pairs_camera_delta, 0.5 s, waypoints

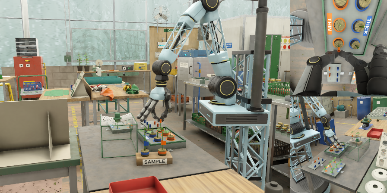R 83 118 1391, -2 99 15, -95 3 -30, 0, tips 0 -11 175, 30 114 166, 0 10 177, -30 114 166. Base. Camera 451, -1 -99 -16

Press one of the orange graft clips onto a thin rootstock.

position x=+0 y=+12 z=+1 grip=+1 thumb thumb_x=+0 thumb_y=+12 thumb_z=-6 index index_x=+0 index_y=+3 index_z=-2 middle middle_x=+0 middle_y=-15 middle_z=-7 ring ring_x=+0 ring_y=+3 ring_z=-2 | base forward=+0 left=+0 turn_left=+0.0
